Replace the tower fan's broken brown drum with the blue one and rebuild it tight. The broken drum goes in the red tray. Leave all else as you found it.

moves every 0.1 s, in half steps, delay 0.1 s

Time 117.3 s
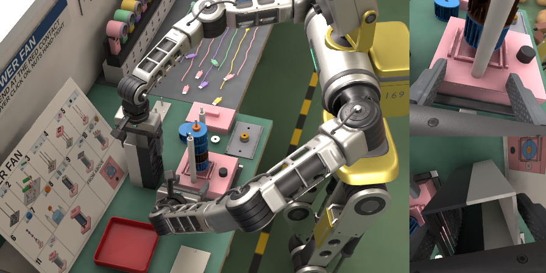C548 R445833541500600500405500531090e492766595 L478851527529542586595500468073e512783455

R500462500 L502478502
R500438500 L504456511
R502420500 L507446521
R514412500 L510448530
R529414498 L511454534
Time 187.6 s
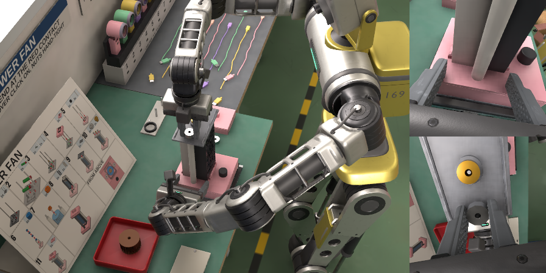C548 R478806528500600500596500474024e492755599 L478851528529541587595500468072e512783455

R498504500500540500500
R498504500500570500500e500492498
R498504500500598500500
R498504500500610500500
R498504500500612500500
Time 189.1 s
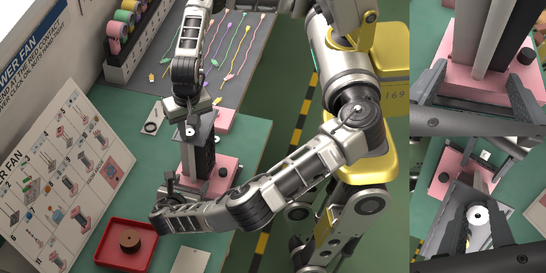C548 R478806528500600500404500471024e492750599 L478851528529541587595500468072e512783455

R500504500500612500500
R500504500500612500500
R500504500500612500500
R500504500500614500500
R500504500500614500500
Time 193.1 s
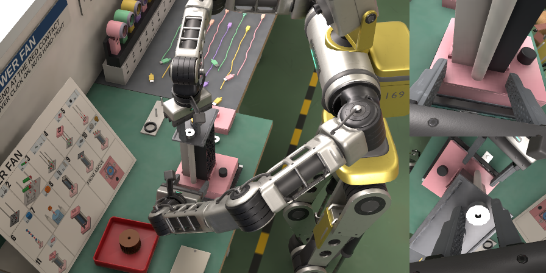C548 R478806528500600500424499435032e492751599 L478851528529541587595500468072e512783455

R498502500502390500500
R498500500502388500500
R498500498500388500500
R500502500500390500500
R500502500500390500500
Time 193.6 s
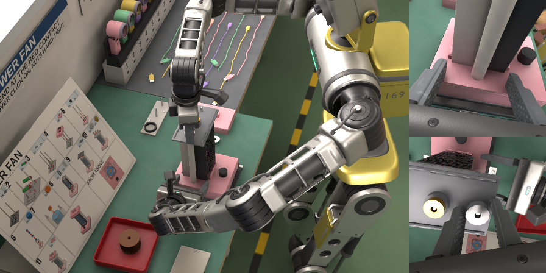C548 R478806528499600500518500402032e492753599 L478851527529541587595500468072e512783455

R498500500500388500500
R498500500502388500500
R498502500502396500500
R498502500500436500500
R498500500500478500500
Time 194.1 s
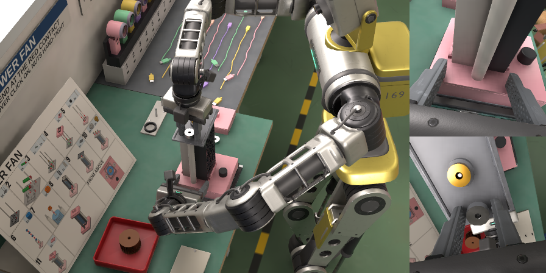C548 R478806528500600500593500464032e492755599 L478851527529541587595500468072e512783455

R500500500500496500500
hold
R498502500500504500467
R498502500500518500500
R498502500500538500500
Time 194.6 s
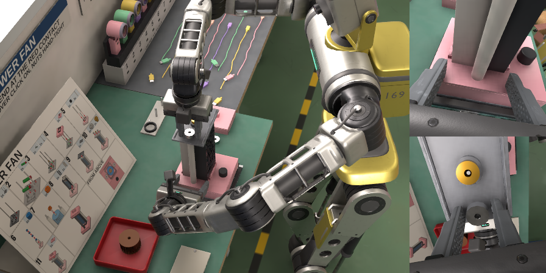C548 R478806528499600500596501473024e492755599 L478851527529541587595500468072e512783455

R498502500500570498500e500492498
R498502500500596498500
R498502500500608500500
R498502500500612500500
R498502500498612500500
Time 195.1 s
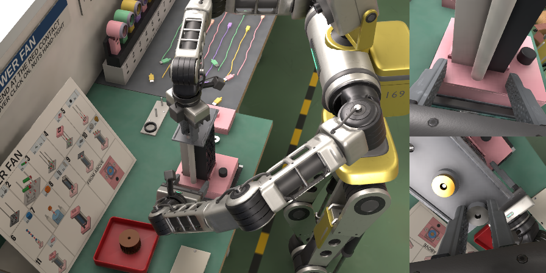C548 R478806528499600500557501418024e492753599 L478851528529541587595500468072e512783455

R498502500498612500500
R498502500498612500500
R498502500498610500500
R498502500498610500500
R498502500498612500500e502488502
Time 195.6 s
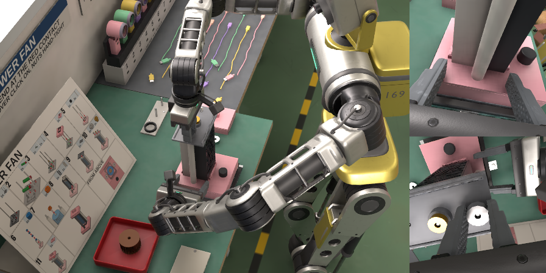C548 R478806528500600500457500410024e492752599 L478851527529541587595500468072e512783455

R498502500498612500500
R498502502500612502500
R498502502500610502500
R498502502500610502500
R498502502500612502500
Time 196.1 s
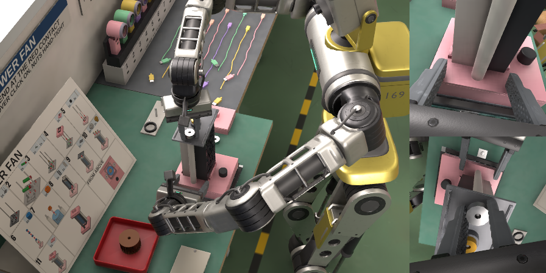C548 R478807528500600500400500492024e492750599 L478851527529541587595500468072e512783455

R498502502500612502500
R498502502500612502500
R498502502500612502500
R500502500500610502500
R500502500500610502500
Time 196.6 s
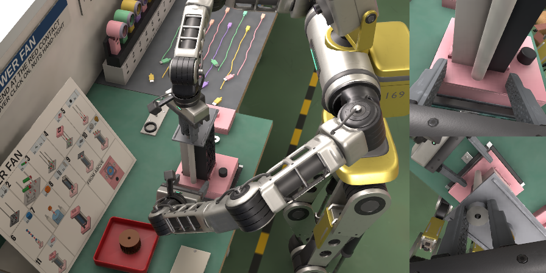C548 R478807528500600500443500582024e493748599 L478851527529541587595500468072e512783455

R500502500500612500500e504482501
R500502500500612500500
R500502500502610500500
R500502500502610500500
R500502500500612500500
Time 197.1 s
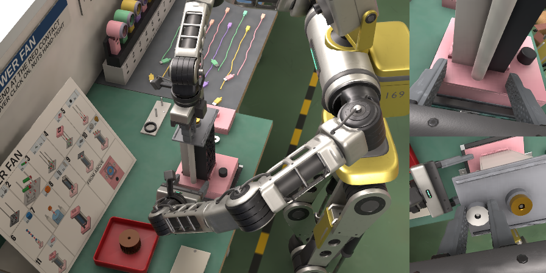C548 R478807528500600500542500591024e494744598 L478851527529541587595500468072e512783455

R500502500500612500500
R500502500500612500500
R498502500500604500500
R498502500500564500500
R498500500500522500500
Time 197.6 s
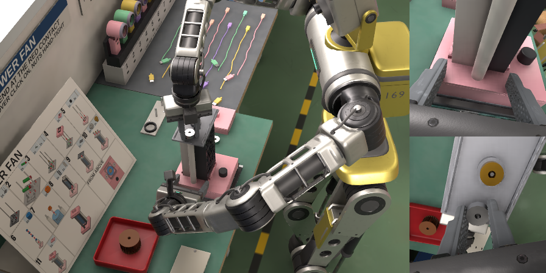C548 R478807528500600500599500511024e495740598 L478851527529541587595500468072e512783455

hold
hold
R498500500500482500510
R498500500500460500508
R498502500500430500500
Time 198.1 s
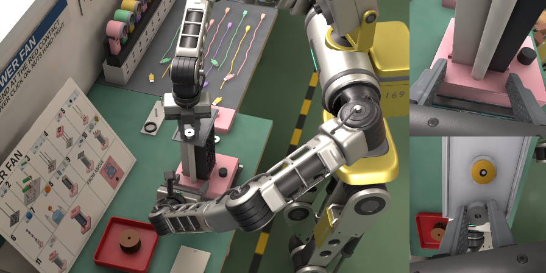C548 R478807528500600500600500506034e495740597 L478851528529541587595500468072e512783455

R498502500500404500500
R500500500500392500500
R498500500502390500500
R498502500502390500500
R498502500500388500500
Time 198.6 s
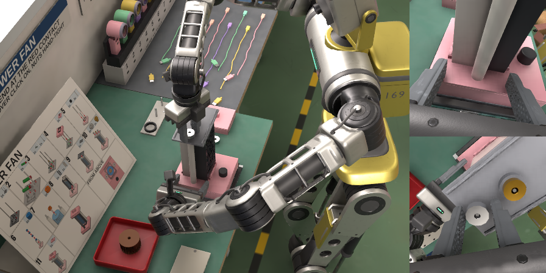C548 R478807528500600500561500580032e494743598 L478851528529541587595500468072e512783455

R500500500500388500500
R500500500500390500500
R498502500500390500500
R498502500500388500500
R498500500500388500500
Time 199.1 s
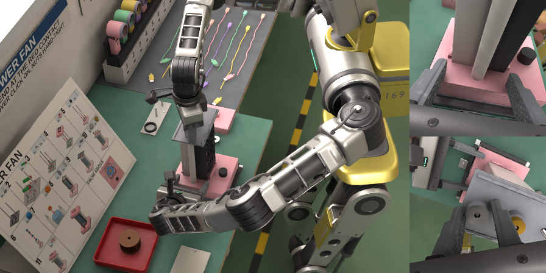C548 R478807528500600500462500592032e493747599 L478851527529541587595500468072e512783455

R500500500500388500500
R498502500500390500500
R498502498500390500500
R498502500502388500500e500502500
R500500500502388500500
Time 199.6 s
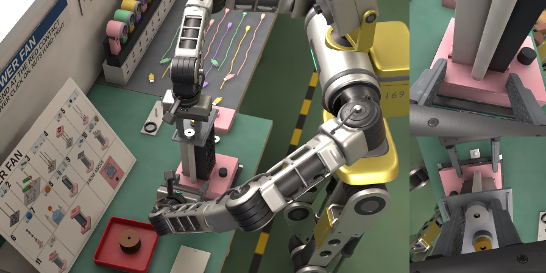C548 R478807528500600500401500513032e492750599 L478851528529541587595500468072e512783455

R500500500500388500500
R498502500500390500500
R498500500500390500500
R500500498500388498500
R498502500500388500500
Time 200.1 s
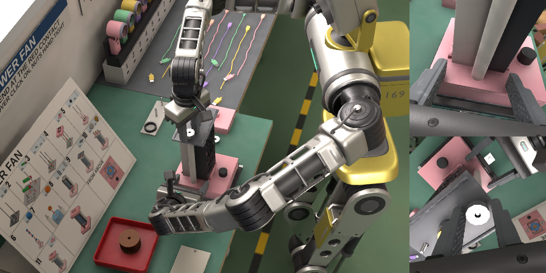C548 R478807528499600500439500421032e492752599 L478851528529541587595500468072e512783455

R498502500500390500500
R498500500500390500500
R498500500500388500500
R500502500502388500500
R500502500502390500500
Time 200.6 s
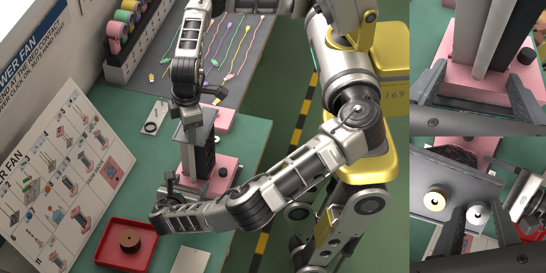C548 R478807528500600500538500407032e492754599 L478851527529541587595500468072e512783455

R498500500500390500500
R498500500500396500500
R498502500500434500500
R500502498500476500500
hold
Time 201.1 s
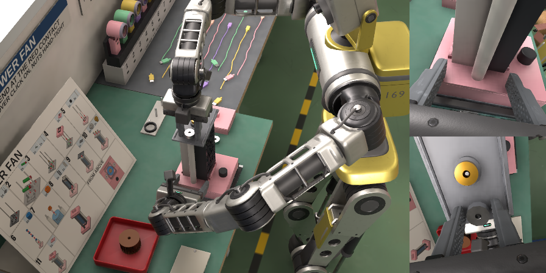C548 R478807528500600500596500472032e492755599 L478851528529541587595500468072e512783455

R498500500
R498500500500504500468
R498500500500518500500
R498502500500538500500
R498502500500570500500
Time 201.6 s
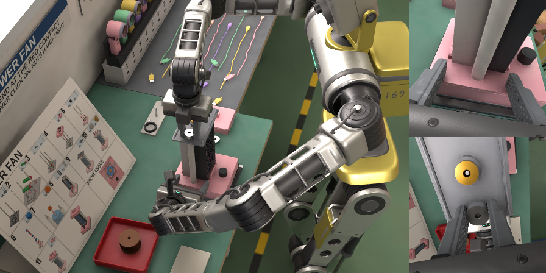C548 R478807528500600500595500468024e492755599 L478851528529541587595500468072e512783455

R498502500500596500500
R498502500500608500500e502488502
R498502500500612500500
R498502500500612500500
R498502500498610500500
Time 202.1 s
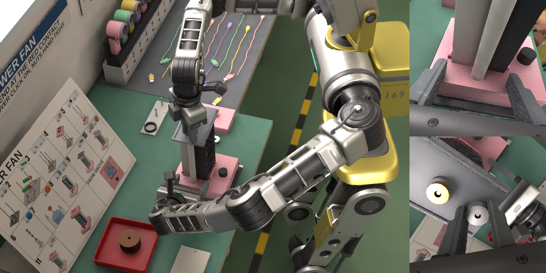C548 R478807528500600500538500408024e492753599 L478851528529541587595500468072e512783455

R498502500498610500500
R498502500500612500500
R498502500498612500500
R498502500498612500500
R498502500500612500500
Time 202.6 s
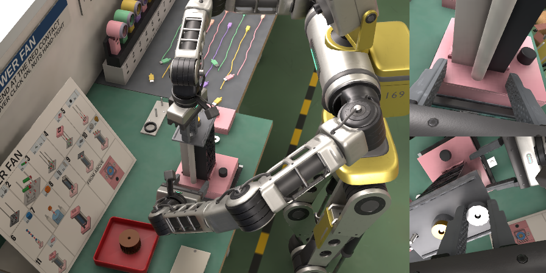C548 R478807528500600500439500420024e492752599 L478851528529541587595500468072e512783455

R498502500498612500500
R498502500498612502500
R498502500500610502500
R498502500500610502500
R498502500500612502500e502486500
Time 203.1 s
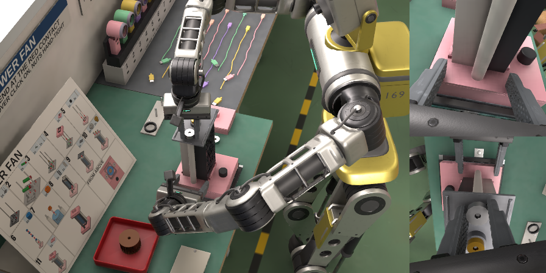C548 R478807528500600500401500513024e492750599 L478851527529541587595500468072e512783455

R498502500500612502500
R498502500500610502500
R498502500500610502500
R498502500500612502500
R498502500500612502500
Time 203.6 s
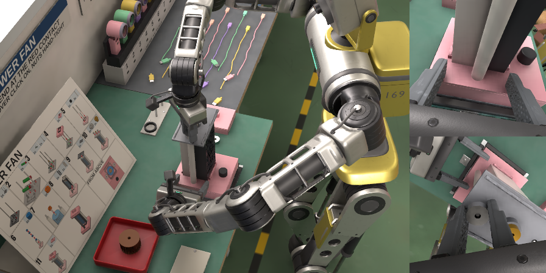C548 R478807528500600500461500592024e493747599 L478851528529541587595500468072e512783455

R498502500500612500500
R498502500500612500500e505480497
R498502500500610500500
R498502500500610500500
R498502500500612500500
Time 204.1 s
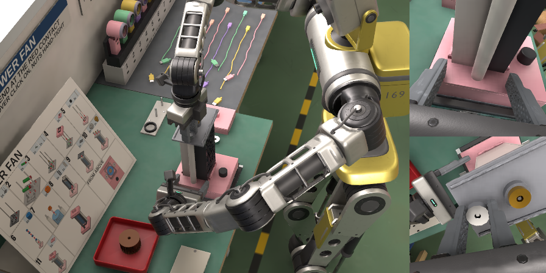C548 R478807528500600500560500580024e494743598 L478851528529541587595500468072e512783455

R498502500500612500500
R498502500500604500500
R498502500500566500500
hold
hold
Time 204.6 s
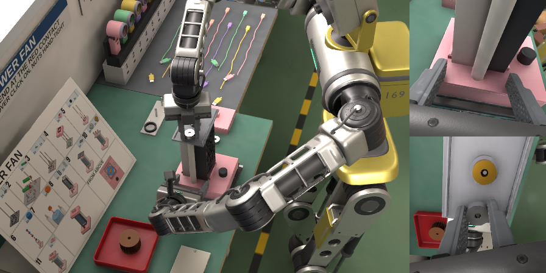C548 R478807528500600500600500502024e495740597 L478851528529541587595500468072e512783455

hold
R498502500500482500510
R498502500500460500508
R498500500500430500500
R500500500500404500500
